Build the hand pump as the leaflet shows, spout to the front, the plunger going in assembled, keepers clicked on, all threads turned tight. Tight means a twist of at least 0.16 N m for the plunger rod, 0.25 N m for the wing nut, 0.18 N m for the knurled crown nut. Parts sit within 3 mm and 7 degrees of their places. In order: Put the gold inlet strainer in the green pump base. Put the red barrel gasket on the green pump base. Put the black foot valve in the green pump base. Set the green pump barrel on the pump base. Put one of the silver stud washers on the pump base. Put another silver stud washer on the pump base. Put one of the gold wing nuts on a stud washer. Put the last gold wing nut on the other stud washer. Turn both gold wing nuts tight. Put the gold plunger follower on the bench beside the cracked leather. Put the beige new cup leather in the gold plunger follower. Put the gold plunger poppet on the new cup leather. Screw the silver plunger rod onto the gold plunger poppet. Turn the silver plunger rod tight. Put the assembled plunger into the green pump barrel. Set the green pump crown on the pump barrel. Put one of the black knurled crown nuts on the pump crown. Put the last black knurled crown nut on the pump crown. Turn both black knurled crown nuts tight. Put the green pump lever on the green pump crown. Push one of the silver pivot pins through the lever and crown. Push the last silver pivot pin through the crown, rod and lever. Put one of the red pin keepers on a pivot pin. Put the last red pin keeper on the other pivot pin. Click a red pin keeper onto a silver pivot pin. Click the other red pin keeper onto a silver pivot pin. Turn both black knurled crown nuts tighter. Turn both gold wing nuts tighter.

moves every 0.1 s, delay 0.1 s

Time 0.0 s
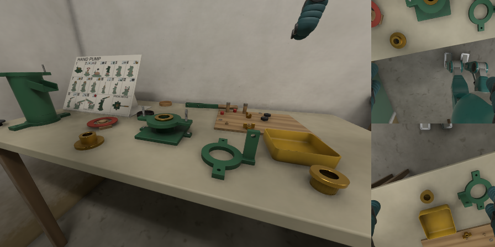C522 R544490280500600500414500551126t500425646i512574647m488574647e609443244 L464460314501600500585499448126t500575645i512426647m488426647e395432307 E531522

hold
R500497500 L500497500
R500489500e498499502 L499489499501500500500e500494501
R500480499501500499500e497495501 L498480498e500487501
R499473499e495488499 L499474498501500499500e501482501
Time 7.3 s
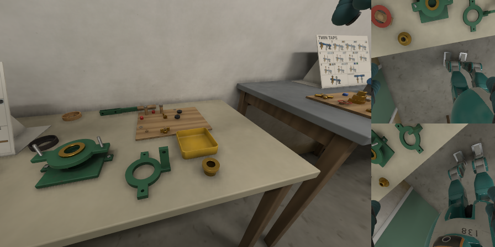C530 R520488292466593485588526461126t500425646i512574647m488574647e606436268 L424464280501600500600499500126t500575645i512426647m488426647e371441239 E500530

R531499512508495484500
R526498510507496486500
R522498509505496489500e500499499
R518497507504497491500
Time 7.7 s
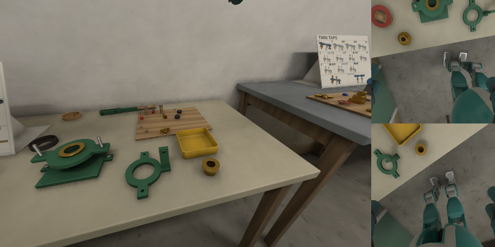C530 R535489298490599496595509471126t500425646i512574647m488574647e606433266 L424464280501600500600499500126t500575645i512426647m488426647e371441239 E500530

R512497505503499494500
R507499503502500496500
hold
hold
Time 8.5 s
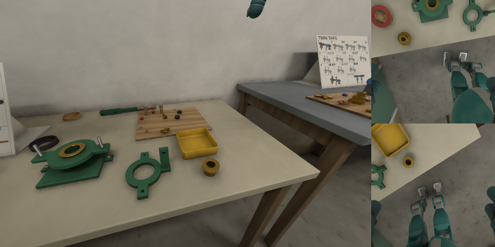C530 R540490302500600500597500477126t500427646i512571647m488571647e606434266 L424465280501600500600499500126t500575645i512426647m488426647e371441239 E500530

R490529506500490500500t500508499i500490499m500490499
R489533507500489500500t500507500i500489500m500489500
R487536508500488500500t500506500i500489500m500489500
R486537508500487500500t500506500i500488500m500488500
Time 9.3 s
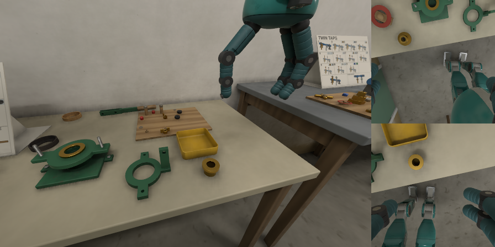C530 R530519307500600499599500512078t500448646i512543647m488543647e597449278 L424465280501600500600499500126t500575645i512426647m488426647e371441239 E500530

R487536508501488500500t500509500
R487537507500487500500t500501500i500496500m500496500
R487537508500487500500t500511498i500487498m500487498
R488537508501488500500t500502500i500498500m500498500
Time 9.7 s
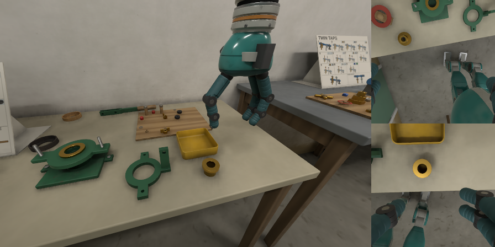C530 R524536311501600499595500531065t500457646i512540647m488540647e590458283 L424465280501600500600499500126t500575645i512426647m488426647e371441239 E500530

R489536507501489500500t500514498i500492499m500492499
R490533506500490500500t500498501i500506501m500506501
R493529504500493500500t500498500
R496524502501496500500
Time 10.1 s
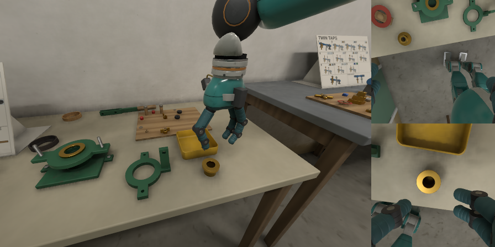C530 R519552314501600499588500547050t500466645i512533646m488533646e582468286 L424465280501600500600499500126t500575645i512426647m488426647e371441239 E500530

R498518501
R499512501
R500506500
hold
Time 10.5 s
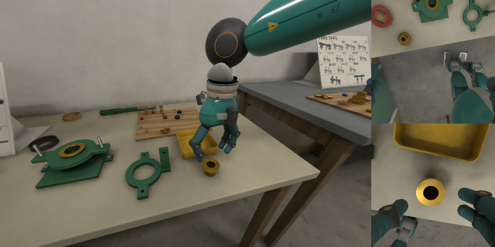C530 R517560314501600500587499550061t500460645i512538647m488538647e580474287 L424465280501600500600499500126t500575645i512426647m488426647e371441239 E500530

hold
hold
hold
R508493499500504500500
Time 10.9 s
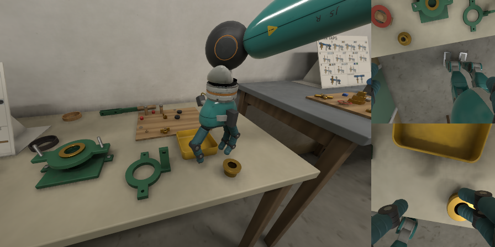C530 R517561314501600500587499550061t500460645i512538647m488538647e580474287 L424465280501600500600499500126t500575645i512426647m488426647e371441239 E500530

R517487498500509501500
R529490497500516501500e527488492
R536498495499520500500
R525509496499513500500
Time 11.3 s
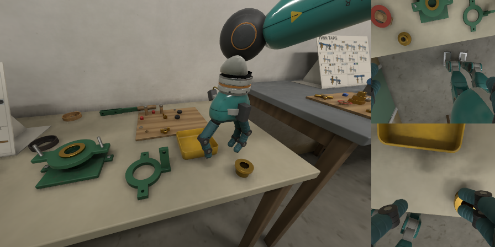C530 R527557313500600500594500533061t500460645i512538647m488538647e591469283 L424464280501600500600499500126t500575645i512426647m488426647e371441239 E500530

R509516499500505500500
R501512500
R500504500
hold
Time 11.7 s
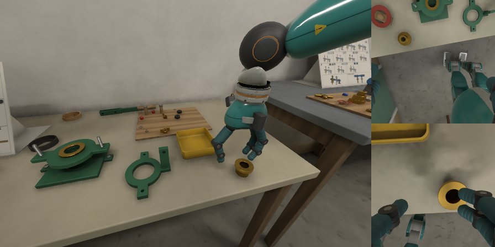C530 R531561312500600500597500525061t500460645i512538647m488538647e592472283 L424464280501600500600499500126t500575645i512426647m488426647e371441239 E500530

hold
R504493501
R509487501499500500500
R516489500
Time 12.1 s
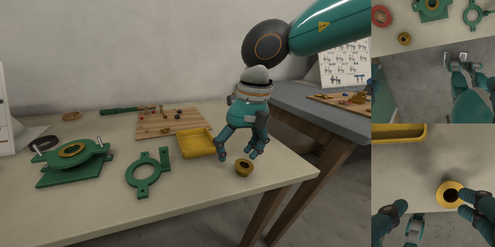C530 R533559313500600500597500525061t500460645i512538647m488538647e593471282 L424464280501600500600499500126t500575645i512426647m488426647e371441239 E500530

R520498499498500500500
R514508500
R505513500
R500510500
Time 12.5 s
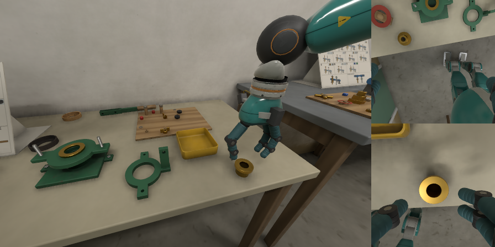C530 R539560312500600497597501525061t500460645i512538647m488538647e598470280 L424464280501600500600499500126t500575645i512426647m488426647e370441239 E500530

hold
hold
hold
R500493500
R500488500
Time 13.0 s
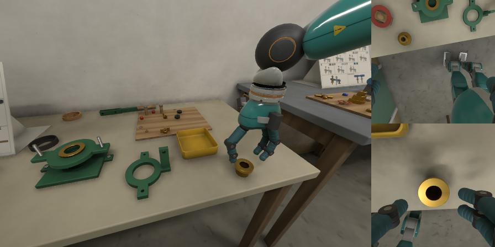C530 R539561312500600498597500525061t500460645i512538647m488538647e597471280 L424464280501600500600499500126t500575645i512426647m488426647e371441239 E500530

R500491500
R500500499
R500507500
R500510500
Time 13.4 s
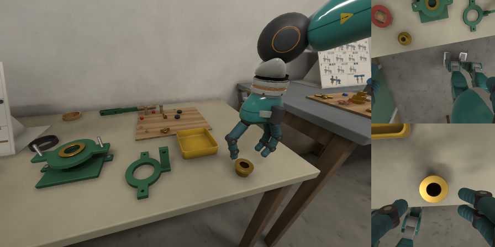C530 R539558312500600498597501525061t500460645i512538647m488538647e598470280 L424464280501600500600499500126t500575645i512426647m488426647e371441239 E500530

R500507500
hold
hold
hold
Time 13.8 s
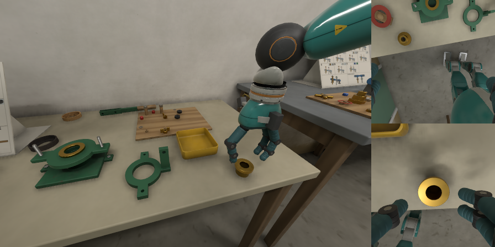C530 R539561312500600498597500525061t500460645i512538647m488538647e597471280 L424464280501600500600499500126t500575645i512426647m488426647e371441239 E500530

R500509500
R500518501
R500520501
R499517501
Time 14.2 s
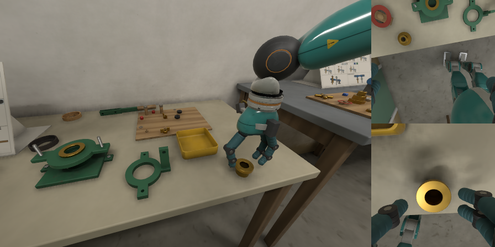C530 R539567313500600497597501525061t500460645i512538647m488538647e596475280 L424464280501600500600499500126t500575645i512426647m488426647e371441239 E500530

R499511500
hold
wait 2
Rt500508500i500492500m500492500
Rt500512500i500488500m500488500
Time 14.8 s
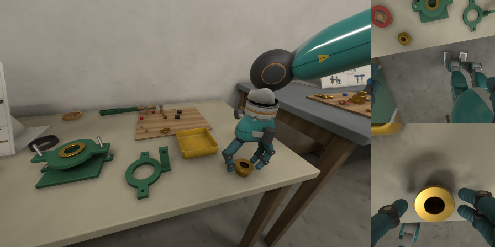C530 R539570313500600498597501525061t500460645i512538647m488538647e595477281 L424464280501600500600499500126t500575645i512426647m488426647e371441239 E500530

Rt500512501i500488500m500488500
Rt500511500i500489499m500489499
Rt500502499i500498499m500498499
Rt500508497i500494498m500494498
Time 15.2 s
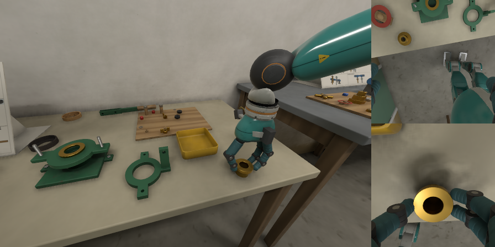C530 R539570313500600498597501525040t500471646i512528647m488528647e596477280 L424464280501600500600499500126t500575645i512426647m488426647e371441239 E500530

Rt500514495i500490497m500490497
Rt500515495i500489497
Rt500516495i500487497m500487497
Ri500486497
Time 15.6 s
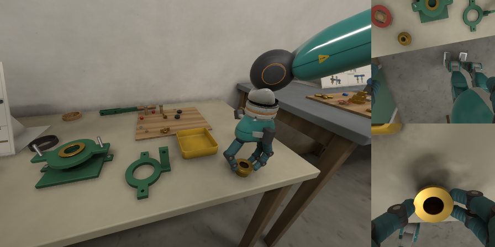C530 R539570313500600498597501525039t500472645i512528646m488528646e596477280 L424464280501600500600499500126t500575645i512426647m488426647e371441239 E500530

hold
hold
R500491500t500511498i500491498m500492499
R500480500
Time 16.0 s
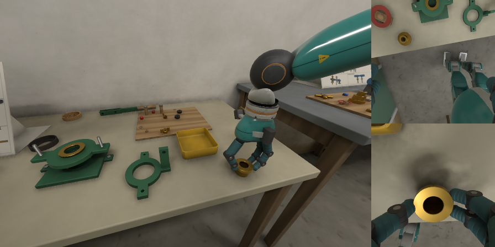C530 R539569313500600498597501525038t500472645i512528647m488527646e596476280 L424464280501600500600499500126t500575645i512426647m488426647e371441239 E500530

R497468500m500492498e502478500
R493460499501500500500t500512497i500490498
R489456499t500514496i500489497m500490497
R488458499t500516495i500487497m500489497
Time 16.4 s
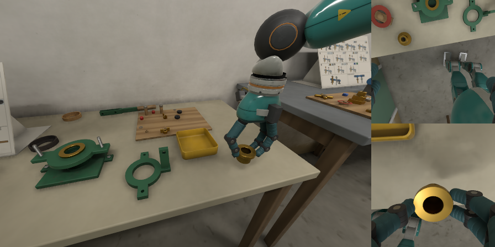C530 R536552313500600499597500525038t500472645i512528647m488527647e597466280 L424465280501600500600499501126t500575645i512426647m488426647e371441239 E500530

R490466500500500500500
R492475500
R496487500
hold
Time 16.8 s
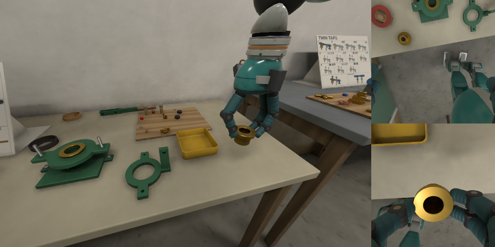C530 R533541313500600499597500525038t500472645i512528647m488527647e596461280 L424465280501600500600499501126t500575645i512426647m488426647e371441239 E500530

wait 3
B500501500
B501504502
R500500500501500500500 B502508504
B503512505
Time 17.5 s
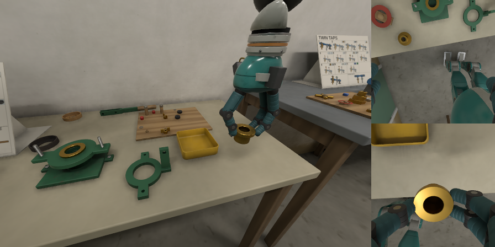C530 R533541313500600499597500525038t500472645i512528647m488527647e595461281 L424464280501600500600499500126t500575645i512426647m488426647e370441239 E500530

B503516506
R499499500 B504519508
B505523510
R499499500 B506526512
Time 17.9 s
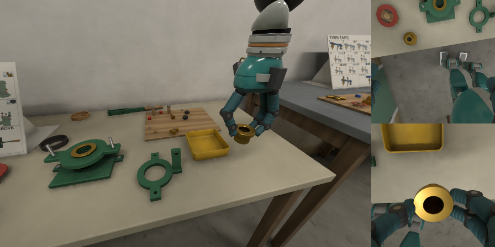C530 R533541313500600500597500525038t500472645i512528647m488527647e594461281 L424464280501600500600499500126t500575645i512426647m488426647e369441239 E500530

B506529513
B506531514
B507533514
B508535515
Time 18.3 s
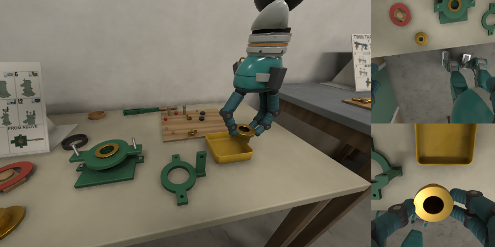C530 R533541313500600500597500525038t500472645i512528647m488527647e593461281 L424465280501600500600499500126t500575645i512426647m488426647e368441239 E500530

B508537516
B508537516
B508537516
B507537516
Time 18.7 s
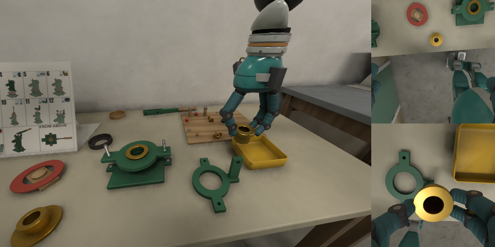C530 R533541313500600500597500525038t500472645i512528647m488527647e596461280 L424465280501600500600499500126t500575645i512426647m488426647e371441239 E500530

B507537516
B508536516
B508535515
B507533514
